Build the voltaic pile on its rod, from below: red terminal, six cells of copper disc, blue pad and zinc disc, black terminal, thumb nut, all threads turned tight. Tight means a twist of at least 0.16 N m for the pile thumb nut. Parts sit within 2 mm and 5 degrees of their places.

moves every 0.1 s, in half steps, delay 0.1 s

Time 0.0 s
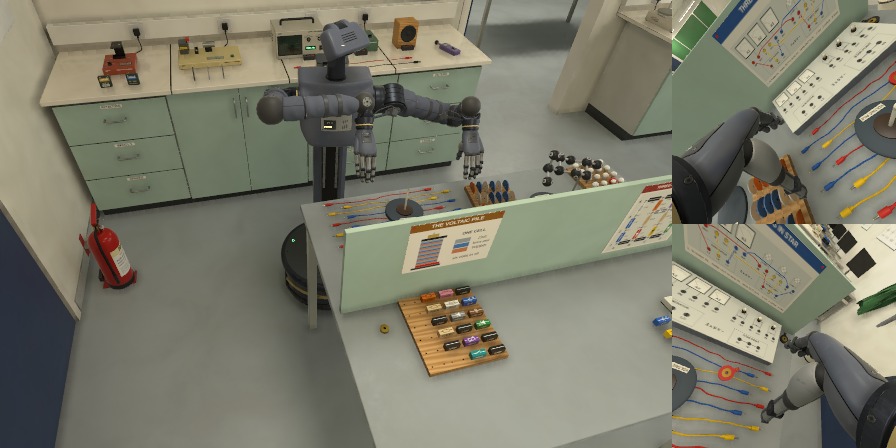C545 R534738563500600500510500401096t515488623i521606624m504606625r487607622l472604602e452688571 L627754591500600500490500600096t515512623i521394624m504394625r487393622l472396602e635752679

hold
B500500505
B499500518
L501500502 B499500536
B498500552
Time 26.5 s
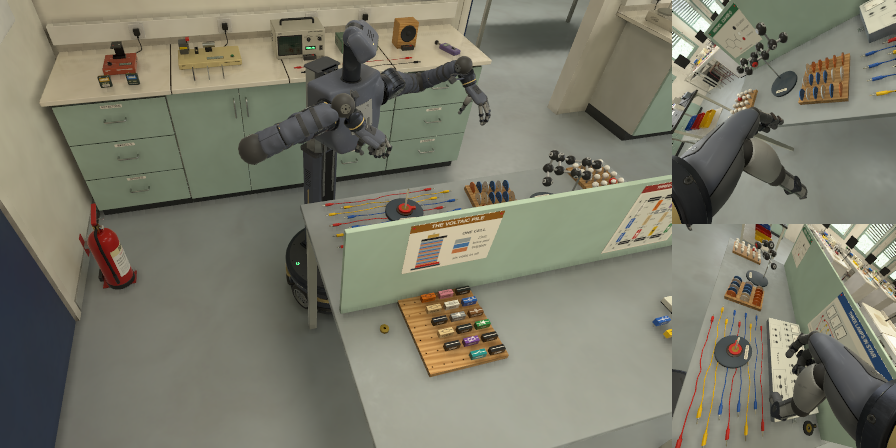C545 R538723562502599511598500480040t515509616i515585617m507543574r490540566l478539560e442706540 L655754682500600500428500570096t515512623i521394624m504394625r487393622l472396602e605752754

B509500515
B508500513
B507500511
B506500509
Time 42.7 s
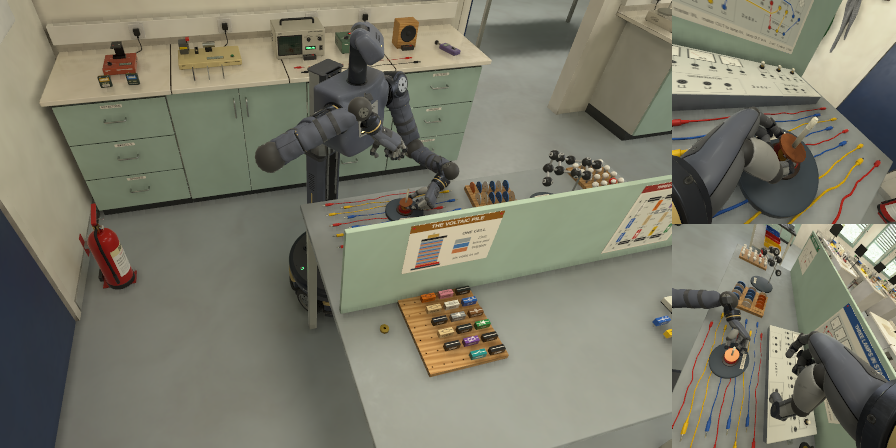C545 R550723559502599511599500487040t515509616i515585617m507543574r490540566l478539560e455706531 L581798584414551497496500600013t515473623i516434624m506456564r490458558l479459552e598798683

L500508500t500511501i500488501m500500504r500501504l500500503
Lt498517501i499482501m500501509r500503505l500501503
Lt498517501i499482501m500501508r500501506l501502506
Lt498512500i499487500
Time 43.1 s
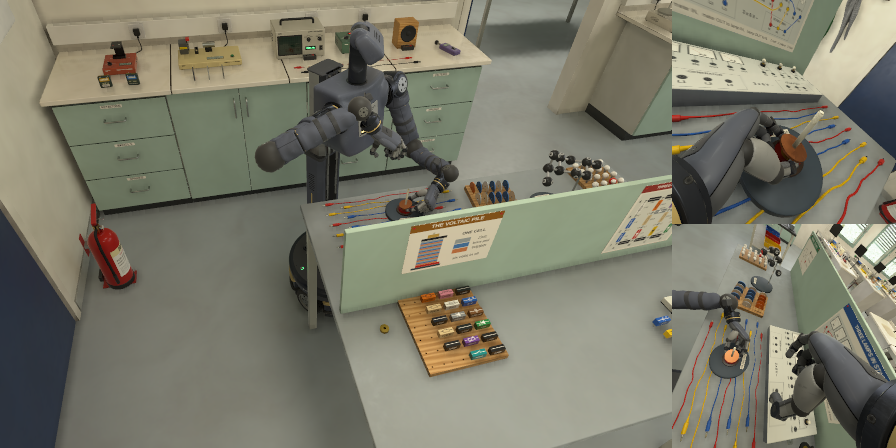C545 R549723560502599511599500487040t515509616i515585617m507543574r490540566l478539560e455706531 L581800584414551496496501600024t516480624i516426625m506456569r490459561l478459555e597798683

Lt500504500i500497500r500499503l500501506
hold
Lt500499500r500500501
L504492500
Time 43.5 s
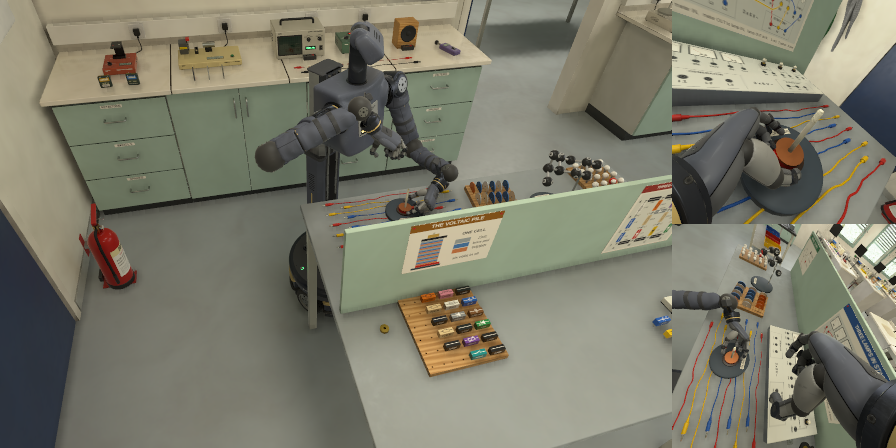C545 R549723560502599511599500487040t515509616i515585617m507543574r490540566l478539560e455706531 L581801585414551496495500600040t515491624i515416625m506457574r490460566l479462560e597798683

L508478502
L513466507
L513464515l500500499
L509478532
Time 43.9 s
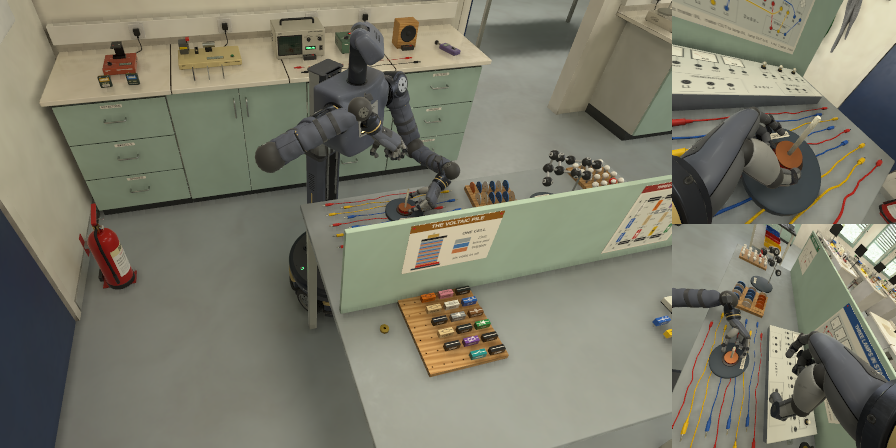C545 R550723559502599511599500487040t515509616i515585617m507543574r490540566l478539560e455706531 L582797585414551496496500600039t515490624i515416625m506457574r490460566l479461561e599798683

L507492544
L505502541l500500499
L502506529
L502512515
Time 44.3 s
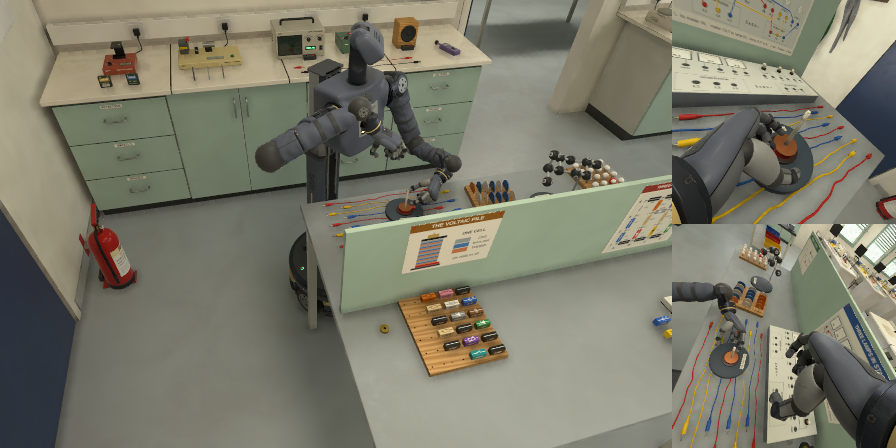C545 R550723560502599511599500487040t515509616i515585617m507543574r490540566l478539560e455706531 L584794593414551496496500600039t515490624i515416625m506457574r490460566l479461560e600797689

L500514504
L500516500
L500516500
L500512500
